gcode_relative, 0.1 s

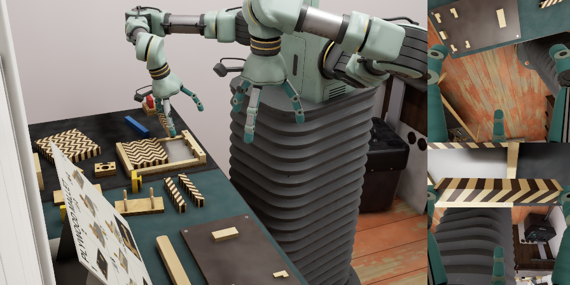R 328 -208 101, -31 13 -94, -71 -69 14, 142, tips 0 -88 143, 75 45 143, -61 35 150. L 452 296 322, 0 0 -100, 0 -100 0, 142, tips 0 82 147, 71 -41 147, -71 -41 147. Base. Camera 1146 1043 812, -53 -70 -47, -80 60 0

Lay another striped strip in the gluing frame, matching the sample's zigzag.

T1 G91 G1 X5.4 Y8.8 Z-9.2 A0.2 B0.1 C0.3 S132.3
T2 G91 G1 X-0.1 Y0.4 Z-0.1
